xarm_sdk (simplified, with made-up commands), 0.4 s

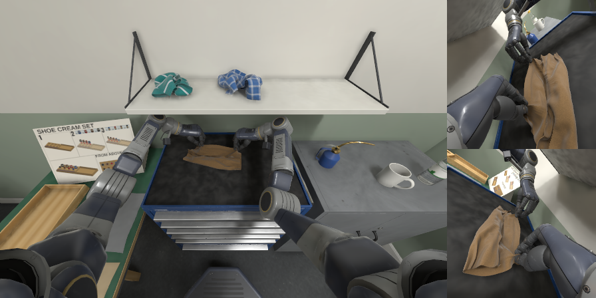R 635 -65 1022, 9 29 -95, 35 88 30, 0, tips 14 39 125, 20 52 126, 3 47 125, -12 47 122, -27 49 109. L 662 117 1021, 13 -26 -96, -19 94 -29, 0, tips 13 -40 125, 20 -52 126, 4 -47 124, -12 -47 122, -28 -49 110. Base. Head 0 46. Camera 117 1 1549, 70 0 -72, 0 -100 0
right.set_servo_cartesian([635.0, -64.7, 1022.4, 162.3, -1.5, 158.7])
right.set_gripper_position(0)
right.move_thumb(14.2, 39.4, 125.0)
right.move_index(20.5, 51.9, 126.0)
right.move_middle(3.2, 46.6, 124.9)
right.move_ring(-12.5, 46.8, 121.8)
right.move_little(-27.2, 48.9, 109.2)
left.set_servo_cartesian([662.2, 117.1, 1020.8, -163.4, 3.9, -167.3])
left.set_gripper_position(0)
left.move_thumb(13.1, -40.5, 125.5)
left.move_index(20.0, -52.0, 126.0)
left.move_middle(3.7, -47.2, 124.3)
left.move_ring(-12.3, -47.1, 121.7)
left.move_little(-28.1, -48.8, 109.5)
base.move(0.0, 0.0, 0.0)
head.move(0.1, 45.7)

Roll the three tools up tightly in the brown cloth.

right.set_servo_cartesian([612.1, -65.6, 1036.4, 157.7, -1.2, 157.7])
right.move_thumb(16.7, 60.0, 116.8)
right.move_index(19.6, 37.8, 120.1)
right.move_middle(4.0, 42.6, 122.9)
right.move_ring(-12.5, 47.0, 121.8)
right.move_little(-27.6, 49.6, 109.2)
left.set_servo_cartesian([644.2, 119.6, 1037.9, -157.7, 3.1, -165.9])
left.move_thumb(16.4, -62.6, 117.1)
left.move_index(19.5, -38.4, 121.3)
left.move_middle(4.1, -44.1, 122.6)
left.move_ring(-12.3, -47.4, 121.7)
left.move_little(-27.9, -49.3, 109.5)
base.move(0.2, 0.0, 0.0)
